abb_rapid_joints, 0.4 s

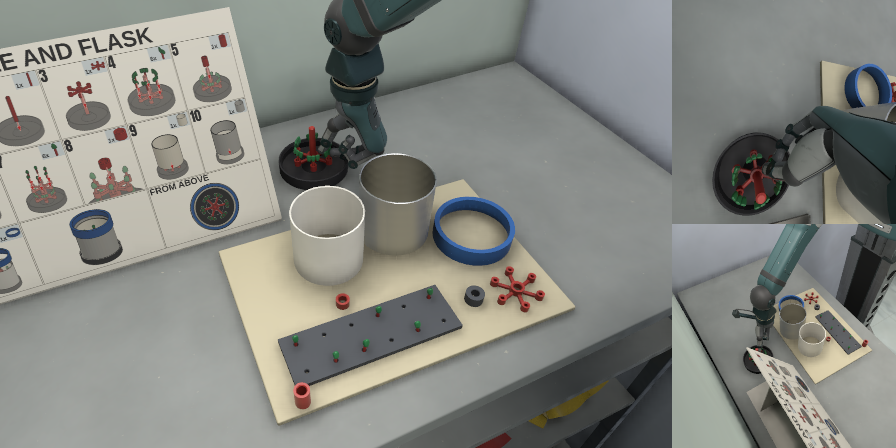R joints -10 79 52 49 147, 715 117 35, 44 40 -80, -60 -54 -60, 0, tips 21 25 125, 20 39 114, 6 40 63. Torso joints 817. Base. Camera 131 447 573, 61 -34 -72, -50 -87 -1
MoveAbsJ [-9.6,79.2,52.3,49.0,147.3], vmax, fine, tool0;
g_MoveTo 0.0;
Set_thumb [21.2,24.5,124.9];
Set_index [20.1,39.1,114.0];
Set_middle [5.7,40.1,63.3];
Set_torso [816.6];
Set_base [0.0,0.0,0.0];

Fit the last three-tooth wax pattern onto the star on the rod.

MoveAbsJ [-7.7,81.8,46.6,52.5,128.6], vmax, fine, tool0;
g_MoveTo 0.4;
Set_thumb [21.5,26.3,124.5];
Set_index [19.6,37.9,113.3];
Set_middle [5.7,39.7,63.7];
Set_base [0.2,0.0,0.0];
